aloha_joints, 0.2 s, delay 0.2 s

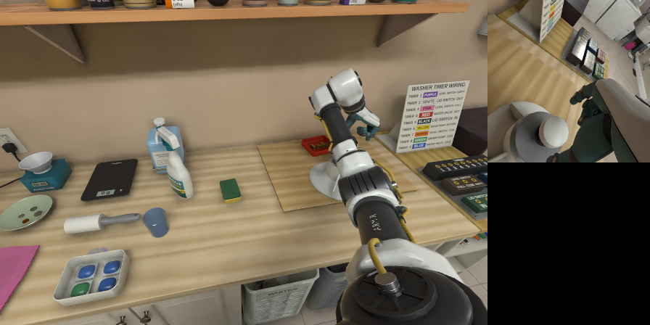R joints 42 53 60 0 -108 79, 357 -728 1114, 0 0 -100, -46 -89 0, 57, tips 15 -2 125, 15 96 126, 6 43 74, -10 40 66, -22 39 59. Torso joints 424. Base. Head -35 40. Camera 63 -56 1537, 62 -44 -65, -57 -82 0
[0.738, 0.921, 1.054, -0.003, -1.886, 1.380, 0.59, 0.015, -0.002, 0.125, 0.015, 0.096, 0.126, 0.006, 0.043, 0.074, -0.010, 0.040, 0.066, -0.022, 0.039, 0.059, 0.424, 0.000, 0.000, 0.000, -0.611, 0.697]

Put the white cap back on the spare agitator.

[0.794, 1.005, 1.021, 0.012, -1.903, 1.354, 0.64, 0.015, -0.006, 0.125, 0.015, 0.099, 0.125, 0.007, 0.043, 0.074, -0.010, 0.040, 0.066, -0.022, 0.039, 0.059, 0.424, 0.000, 0.000, 0.000, -0.611, 0.697]
